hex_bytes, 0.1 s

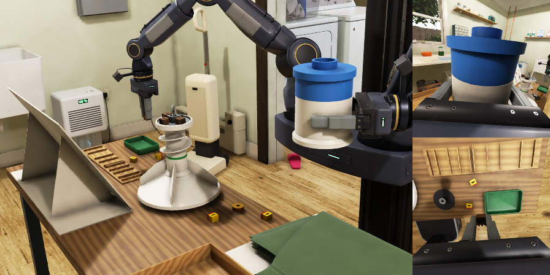R -224 469 1577, 1 100 0, -56 0 83, 19. L 188 266 852, -99 0 17, 17 0 99, 98. Base. Camera 1356, -2 34 94, 100 5 0

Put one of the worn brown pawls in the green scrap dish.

7B89238B780F804804FFC801804803800800800334800800800
